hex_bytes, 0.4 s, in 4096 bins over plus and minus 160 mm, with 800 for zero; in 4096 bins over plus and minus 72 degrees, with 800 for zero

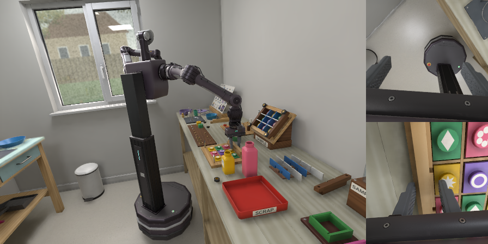R 270 504 1029, 0 100 0, -99 0 -14, 35. L -239 146 1910, 0 100 0, 80 0 -60, 110. Base. Camera 552, -3 30 95, 99 10 0

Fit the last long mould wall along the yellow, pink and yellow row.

77B82E5F18008007F2ADA800800800800800800000800800800
